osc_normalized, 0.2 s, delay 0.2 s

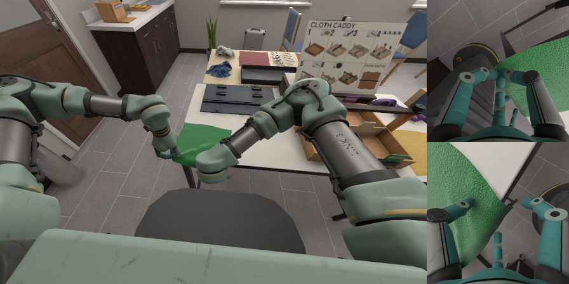R 392 27 -13, 47 0 -88, -88 5 -47, 93, tips 0 -55 146, 47 27 146, -47 27 146. L 408 208 21, 0 0 -100, 100 2 0, 1, tips 0 10 144, 5 -6 142, -8 1 142. Base. Head 5 52. Camera 101 8 530, 61 5 -79, 9 -100 0

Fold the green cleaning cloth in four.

[0.007, -0.006, -0.008, 0.000, 0.000, 0.000, -0.43, 0.000, -0.016, 0.006, 0.015, 0.007, 0.000, -0.012, 0.006, 0.000, 0.000, 0.000, 0.000, 0.000, 0.000, 0.000, 0.94, 0.000, 0.000, 0.000, 0.000, 0.000, 0.000, 0.000, 0.000, 0.000, 0.000, 0.000, 0.000, 0.000, 0.000]
